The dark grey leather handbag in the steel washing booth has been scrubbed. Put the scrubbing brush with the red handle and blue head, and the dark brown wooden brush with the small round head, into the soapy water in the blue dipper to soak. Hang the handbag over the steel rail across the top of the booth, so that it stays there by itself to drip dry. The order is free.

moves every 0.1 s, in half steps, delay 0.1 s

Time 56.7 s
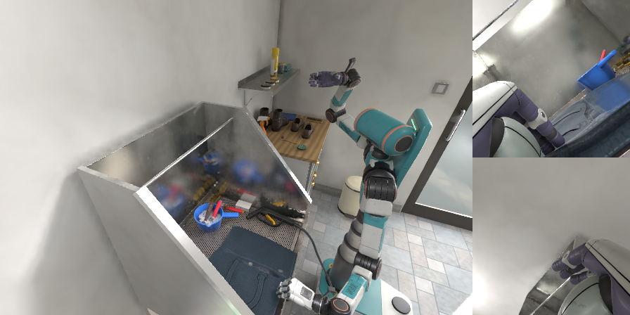C532 R603566525450486414413507549093t515490622i521603619m504605623r487605619l472601598e661640597 L545739376440571537560571463014t515476623i521446621m504448624r486449621l473450606e644739400

Li500496501
hold
hold
hold
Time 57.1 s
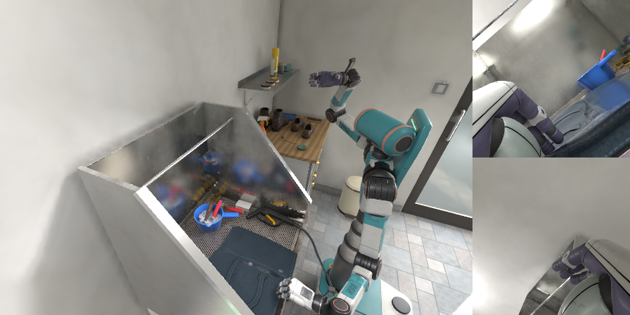C532 R603566525450486414413507549093t515490622i521603619m504605623r487605619l472601598e661640597 L545739376440571537560571463017t515476623i521441622m504448624r486449621l473450606e644739400

hold
Lt500488498i500497501m500505498r501500499l500497501
Lt502476493i499504499m501508496
Lt504465486i499511496m501512494
Lt504463483i499516495m502515493r501508497l500501500
Lt504469485r501508497
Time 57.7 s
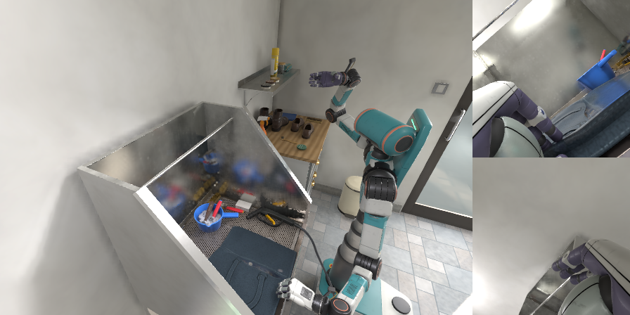C532 R603566525450486414413507549093t515490622i521603619m504605623r487605619l472601598e661640597 L545739376440571537560571463003t515465620i520446620m503447625r487446621l473447607e644739400

hold
Lt505469485i500511496r502507497l500502500
hold
Lt505468484i500512495
Lt505468484i499513495
R500494498 L500496500
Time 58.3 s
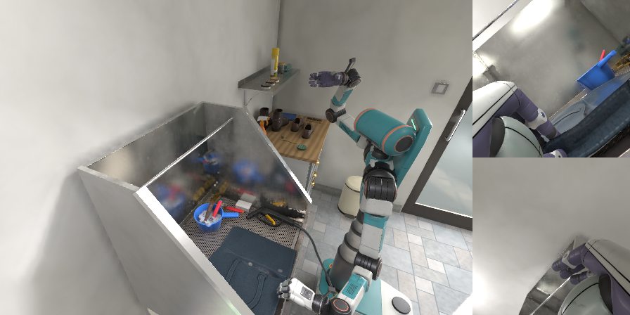C532 R603566525450486414413507549093t515490622i521603619m504605623r487605619l472601598e661640597 L545739376440571537560571463001t514463621i521447621m501448625r487449620l472450606e644739400

R502488499e502488499 L500488500e500488500
R502480499e504480499 L500480500e502478499
R502472500e506474500 L500474500e505470497
R502466500e506468500 L500468500e507464496
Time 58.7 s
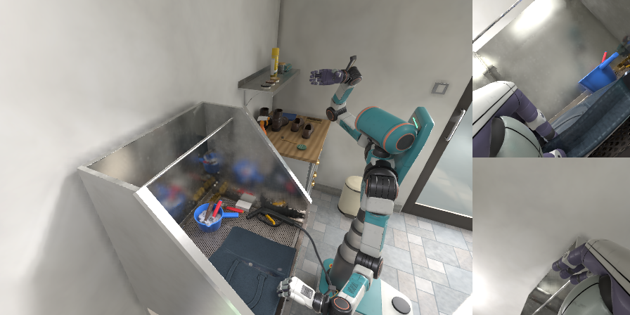C532 R604562525450486414413507549093t515490622i521603619m504605623r487605619l472601598e661636596 L545735376440571537560571463000t514463621i518447620m501448625r488450620l472450606e645734399

R502460500e505460497 L500458500e506458493
R502452499e503456497 L500450500e506456493
R500446498e501450494 L500444500e506456491
R500450500e503454497 L502448499e506458493
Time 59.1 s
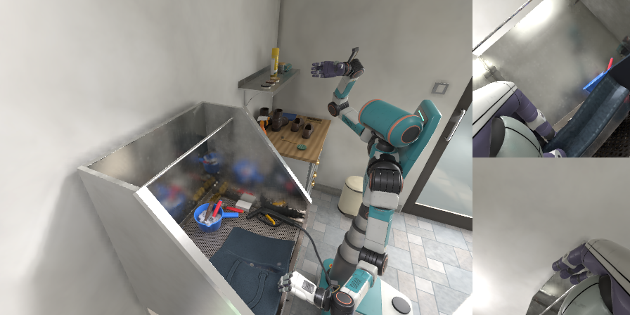C532 R604551525450486414413507549093t515490622i521603619m504605623r487605619l472601598e662626595 L545724376440571537561571463000t514463621i518447620m501449625r488452619l472450606e646725398

R502458500e505460497 L502454499r500503499e505460497
R502460500e504462499 L502458500e503460497
R502462500e504464499 L502460500e502460499
R502462500e502464499 L502460500e503460497
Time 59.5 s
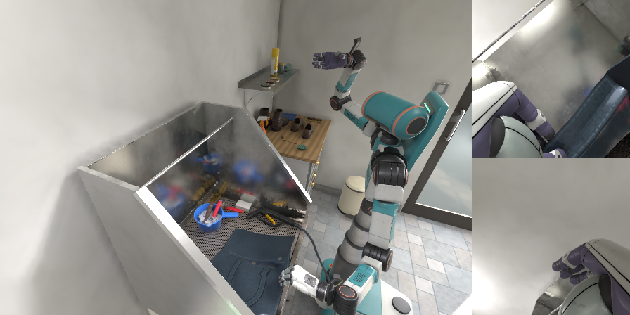C532 R604542525450486414413507549093t515490622i521603619m504605623r487605619l472601598e663617595 L545715376440571537561571463000t514463621i518446621m501449625r488452619l472450606e647716397

R502462500e502464499 L500460500r501503499e503460497
R500460500e502462499 L500458500e503460497
R500460500e502462499 L502458499e503460497
R502462500e502462499 L502460499e502460499
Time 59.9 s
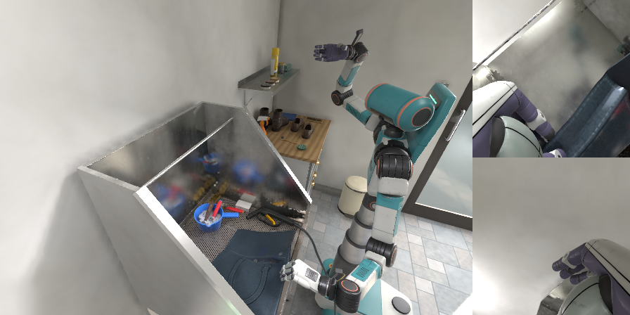C532 R603534525450486414413507549093t515490622i521603619m504605623r487605619l472601598e663608595 L545707376440571536561570463000t514463621i518446621m501449625r488453619l472450606e647707396

R502462500e504464501 L502460500e502460499
R502458500e502460499 L502458500e503458497
R502458500e502460499 L502456500e503458497
R502460500e502462500 L500458500502500500500e500458498
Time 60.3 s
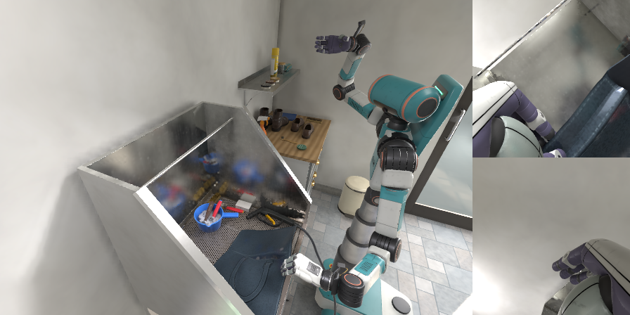C532 R604525525450486414413507549093t515490622i521603619m504605623r487605619l472601598e664600594 L545698376440571536561570463000t514463621i518446621m501449625r488453619l472450606e648698396

R500460500e502460500 L500456500e500458498
R500460500e502460500 L502456500e502458499
R502458500e502458500 L502456499e503458497
R502456500e500458498 L502456499e503458497
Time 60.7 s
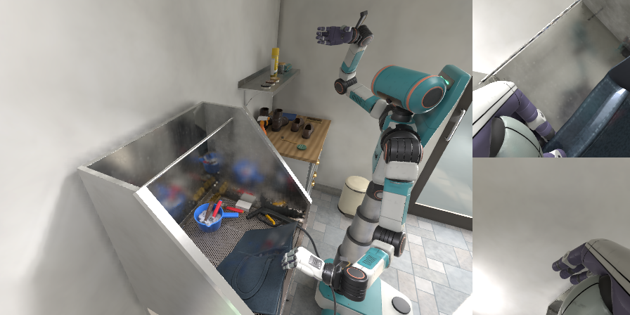C532 R603516525450486414413507549093t515490622i521603619m504605623r487605619l472601598e664591594 L545689376440571537561571463000t514463621i518446621m501449625r488453619l472450606e649689395

R502458500e500460500 L502458499e500458498
R500460500e502460500 L500458500e502458499
R500460500e502460500 L500458500e502458499
R502458500e500458500 L502454500e503458497
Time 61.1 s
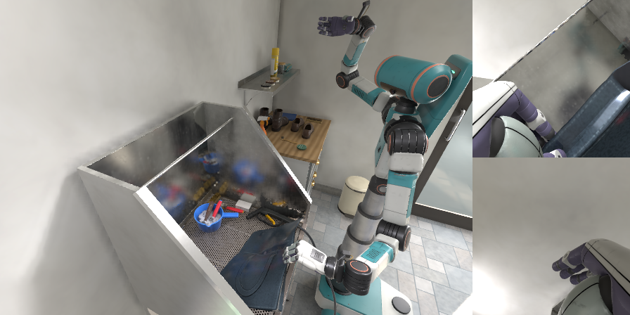C532 R603507525450486414413507549093t515490622i521603619m504605623r487605619l472601598e664582594 L545680376440571537561571463000t514463621i518446621m501449625r488452619l472450606e649679395

R502458500e500460500 L502456499r501504498e502458499
R502458500e502460500 L502458499e500458498
R502458500e500458500 L502456500e502458499
R502458500e500458500 L500454500e503458497
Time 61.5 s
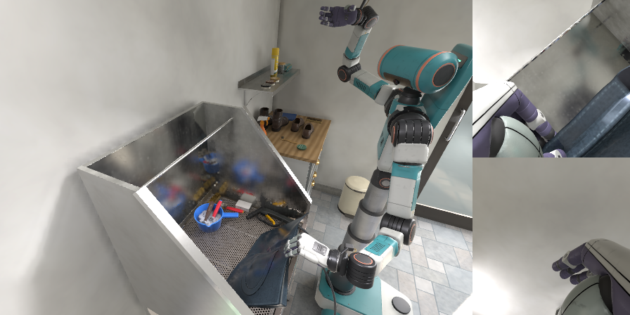C532 R603498525450486414413507549093t515490622i521603619m504605623r487605619l472601598e664572594 L545671376440571537561571463000t514463621i518446621m501449625r488452619l472450606e649670394

R502458500e500460500 L500456500e501458496
R502460500e502460500 L502458500e502460499
R502464500e502464500 L502462500e502460499
R502470500e503468503 L502468500e502460500
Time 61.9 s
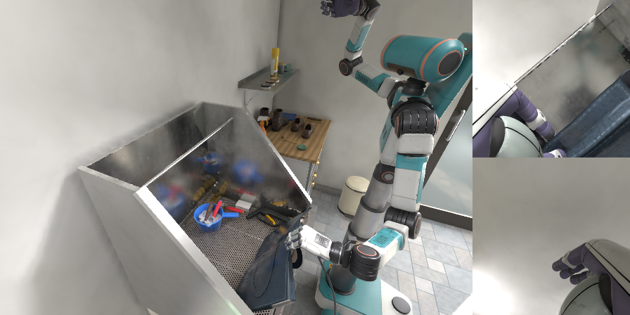C532 R603489525450486414413507549093t515490622i521603619m504605623r487605619l472601598e665564594 L545662376440571537561571463000t514463621i518446621m501449625r488453619l472450606e650661393

R502478500e503476503 L502476499r500503499e502468500
R502486500e502486500 L502484500e502482500
L502492500
hold
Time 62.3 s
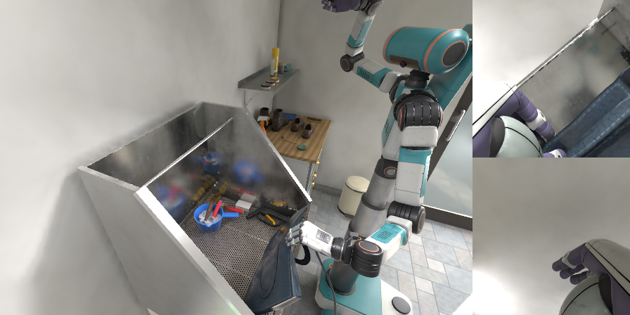C532 R603486525450486414413507549093t515490622i521603619m504605623r487605619l472601598e665561595 L545659376440571537561571463000t514463621i518446621m502450625r488453619l472450606e650656394

Lr501503499
R502498499
hold
hold
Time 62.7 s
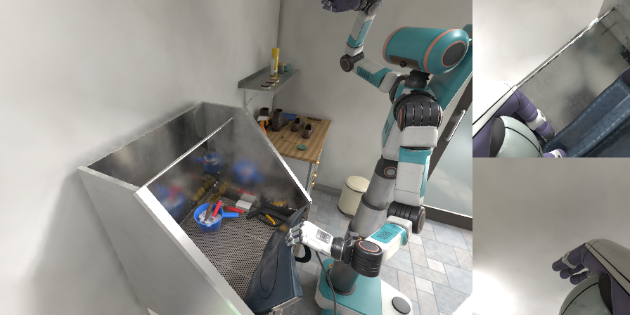C532 R603486525450486414413507549093t515490622i521603619m504605623r487605619l472601598e665561595 L545659376440571537561571464000t514463621i518446621m502450624r488454619l472450606e650657394

hold
hold
hold
hold
hold
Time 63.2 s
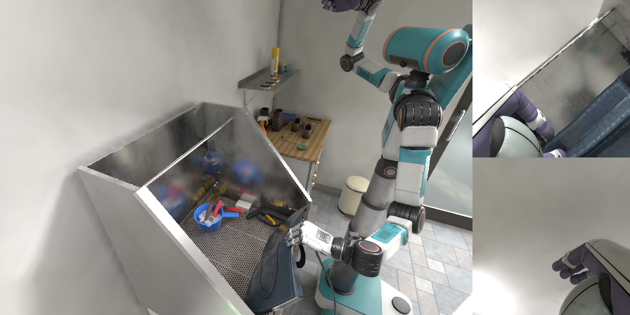C532 R603486525450486414413507549093t515490622i521603619m504605623r487605619l472601598e665560595 L545659376440571537561571464000t514463621i518446621m502450624r488454619l472450606e650657394

hold
hold
L499478504
L496456507
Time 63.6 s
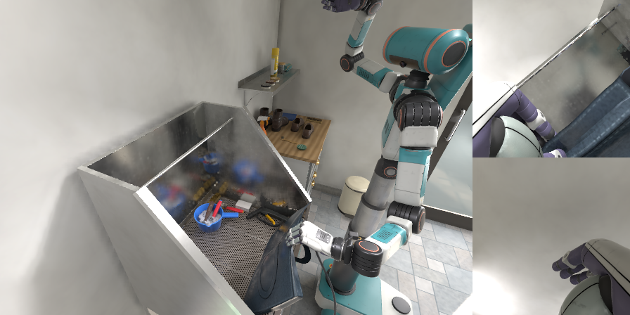C532 R603486525450486414413507549093t515490622i521603619m504605623r487605619l472601598e665560595 L545658376440571537561571464000t514463621i518446621m502450624r488454619l472450606e650656393

L492430515
L491410518500498500500
L488398522
L488394524
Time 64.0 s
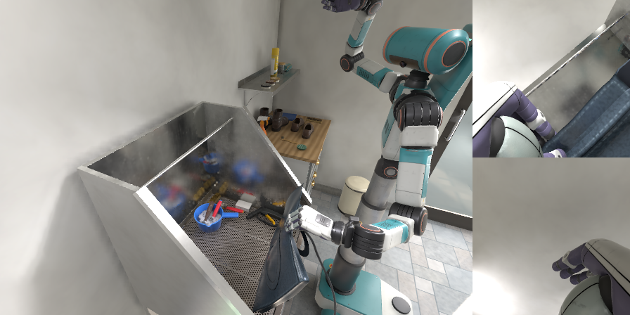C532 R603486525450486414413507549093t515490622i521603619m504605623r487605619l472601598e665560595 L542640380440571536561570464000t514463621i518446621m502450624r488454619l472450606e648654389

L486392523501498502500
L486394521
L488394522
L488394522
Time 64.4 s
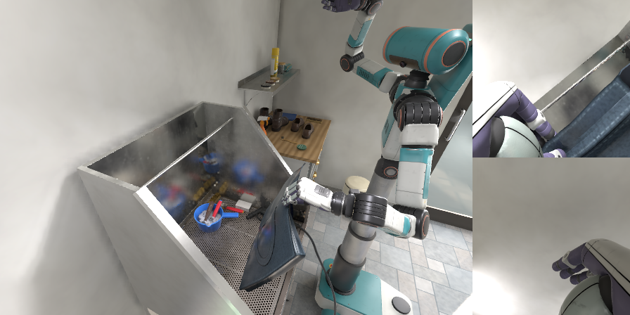C532 R603486525450486414413507549093t515490622i521603619m504605623r487605619l472601598e665560595 L539617385439571536561571464000t514463621i518446621m502450624r488454619l472450606e642649381

L488394522500498502500
L488392522r500502499
L486392521
L486394521502498500500
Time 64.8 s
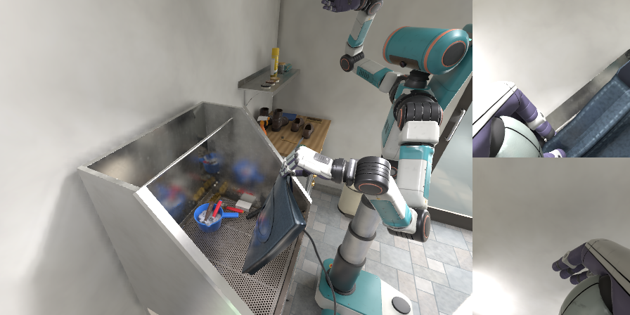C532 R603486525450486414413507549093t515490622i521603619m504605623r487605619l472601598e665560595 L536594390439571535562570464000t514463621i518446621m502450624r488454619l472450606e631638371

L488394524
L488394524
L488394522500498502500
L488394522
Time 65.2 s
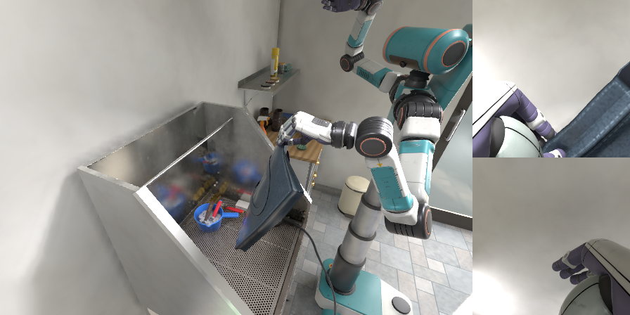C532 R603486525450486414413507549093t515490622i521603619m504605623r487605619l472601598e665560595 L532572395439571534562570465000t514463621i518446621m502450624r488455619l472450606e620623363

L488392522501498502500
L486394523
L479398528
L471402534501498502500
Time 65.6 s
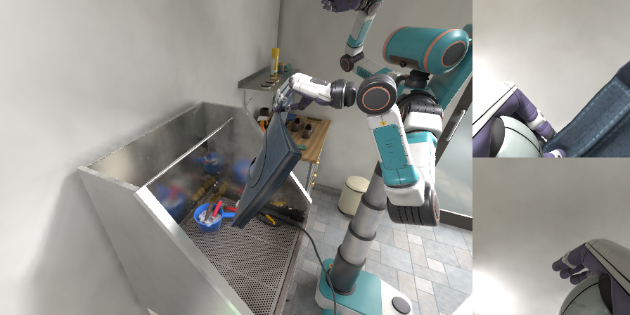C532 R603486525450486414413507549093t515490622i521603619m504605623r487605619l472601598e665560595 L528549400438571534562570466000t514463621i518446621m502450624r488454619l472450606e612601357

L459408539
L450416543501498504500
L441428547
L431440553503498505500
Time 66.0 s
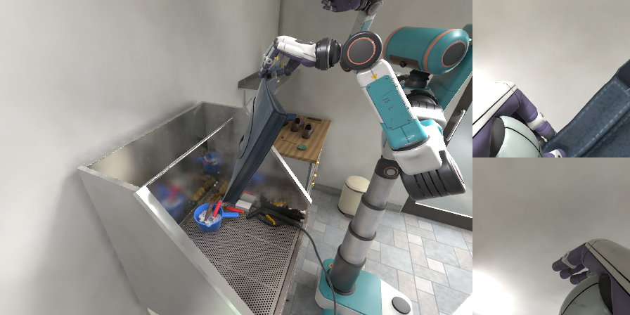C532 R603486525450486414413507549093t515490622i521603619m504605623r487605619l472601598e665560595 L517531409437570533562571467000t514463621i518446621m502450624r488454619l472450606e610574354

L424456555502498507500
L417468557502498507500e480398538
L413478556503498505500
L413486558503498505500
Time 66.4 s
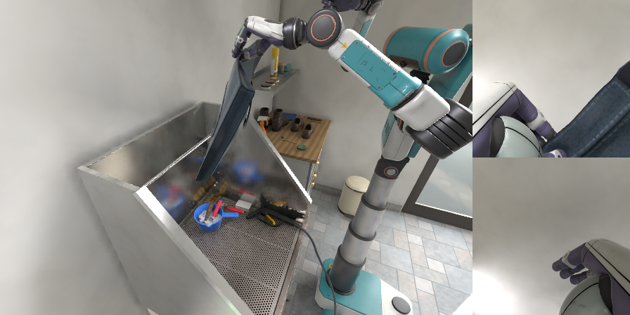C532 R603486525450486414413507549093t515490622i521603619m504605623r487605619l472601598e665560595 L499524422435569533561573468000t514463621i518446621m502450624r488454619l472450606e606549362

L413488556502498507500
L411488556
L411486556503498505500
L414488554502498507500
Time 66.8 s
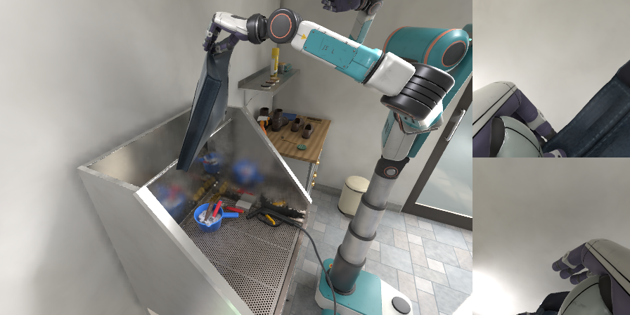C532 R603486525450486414413507549093t515490622i521603619m504605623r487605619l472601598e665560595 L479522434433567534559574470000t514463621i518446621m502450624r488454619l472450606e594538379

L427490545
L444494533503498505500
L466496518
L486496507
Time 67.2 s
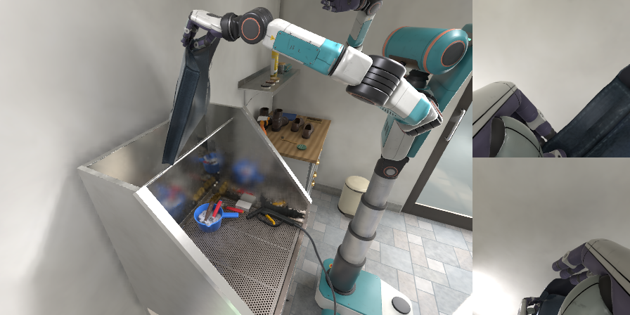C532 R603486525450486414413507549093t515490622i521603619m504605623r487605619l472601598e665560595 L466521443432565534558576471000t514463621i518446621m502450624r488455619l472450606e584539395

L496496499
L500498500
hold
hold
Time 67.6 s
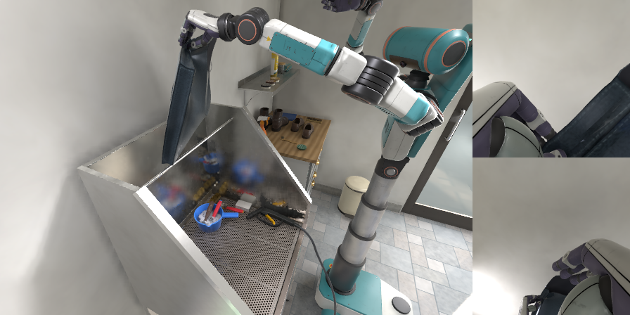C532 R603486525450486414413507549093t515490622i521603619m504605623r487605619l472601598e665560595 L465521443431565533558576471000t514463621i518446621m502450624r488454619l472450606e583539396

hold
hold
L503496497
L503494497
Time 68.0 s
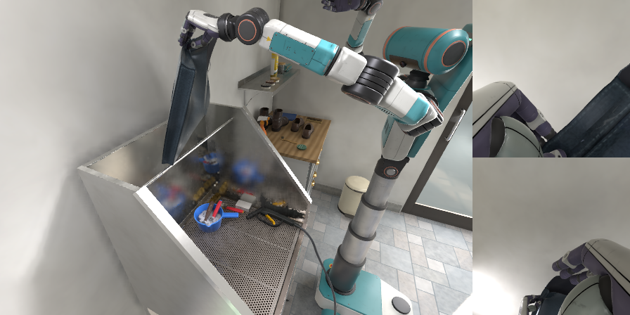C532 R603486525450486414413507549093t515490622i521603619m504605623r487605619l472601598e665560595 L465521443431565533558576471000t514463621i518446621m502450624r488454619l472450606e583539396

hold
hold
L504496501502502500500
hold
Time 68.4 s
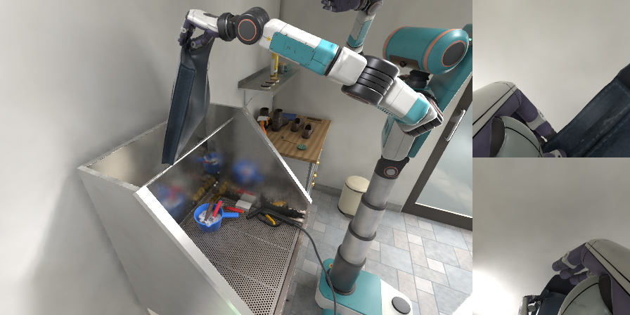C532 R603486525450486414413507549093t515490622i521603619m504605623r487605619l472601598e665560595 L465520443432564534558576471000t514463621i518446621m502450624r488454619l472450606e583539396

hold
L502498499
hold
hold
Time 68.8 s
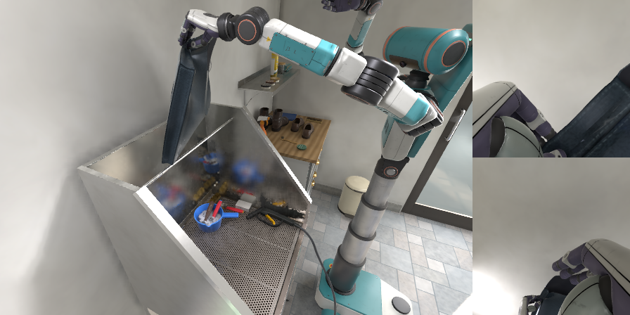C532 R603486525450486414413507549093t515490622i521603619m504605623r487605619l472601598e665560595 L465520443432564534558576471000t514463621i518446621m502450624r488454619l472450606e583539396

hold
hold
hold
hold
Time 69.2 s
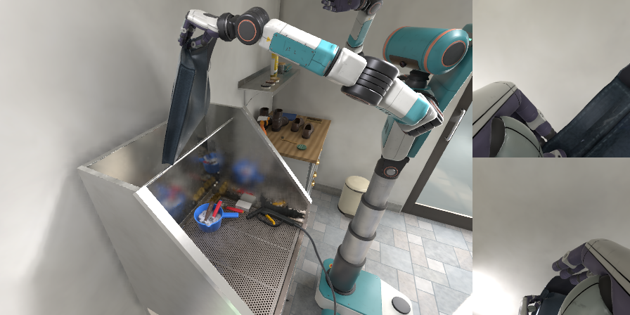C532 R603486525450486414413507549093t515490622i521603619m504605623r487605619l472601598e665560595 L465520443432565534558576471000t514463621i518446621m502450624r488454619l472450606e583539396

hold
hold
hold
hold
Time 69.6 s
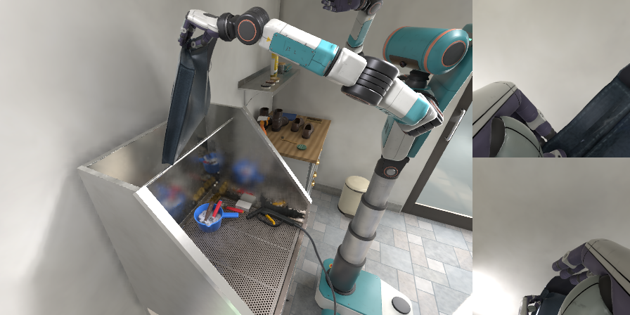C532 R603486525450486414413507549093t515490622i521603619m504605623r487605619l472601598e665560595 L465520443432565534558576471000t514463621i518446621m502450624r488454619l472450606e583539396

hold
hold
hold
L497488503503500505500
L490480506504500507500
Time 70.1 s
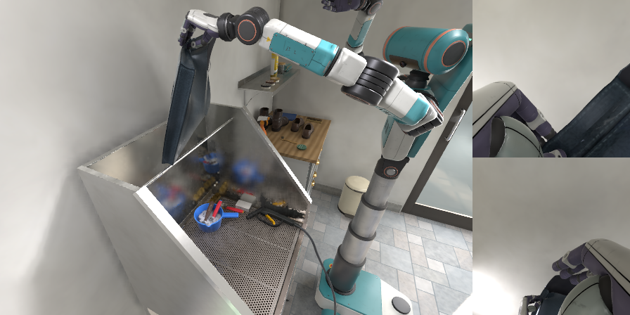C532 R603486525450486414413507549093t515490622i521603619m504605623r487605619l472601598e665560595 L465520443431564534557577471000t514463621i518446621m502450624r488454619l472450606e583539396

L487482509504500507500
L485490509504500507500
L490494506
L493496502503500505500
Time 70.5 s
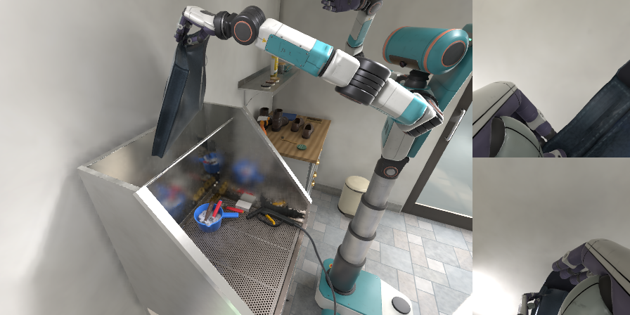C532 R603486525450486414413507549093t515490622i521603619m504605623r487605619l472601598e665560595 L462518445429560536554580473000t514463621i518446621m502450624r488454619l472450606e580541401

L496496501
L498496501
L499496504
hold
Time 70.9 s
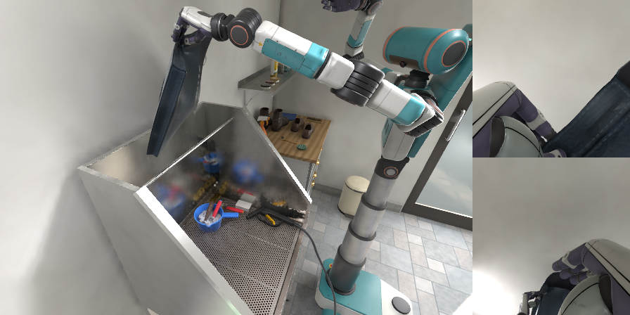C532 R603486525450486414413507549093t515490622i521603619m504605623r487605619l472601598e665560595 L460518445428559536553581473000t514463621i518446621m502450624r488454619l472450606e579542403

L504496499501498502500
hold
hold
L502496500
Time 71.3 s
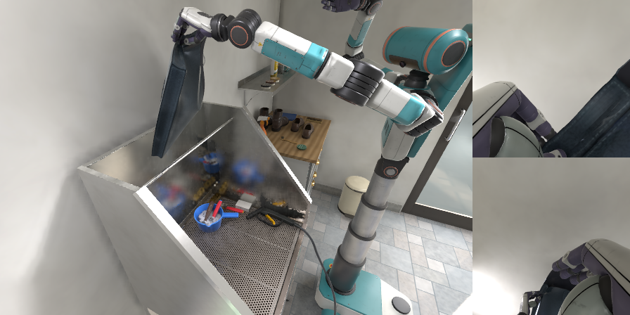C532 R603486525450486414413507549093t515490622i521603619m504605623r487605619l472601598e665560595 L460518445427558536552581474000t514463621i518446621m502450624r488454619l472450606e579542402

hold
hold
hold
hold
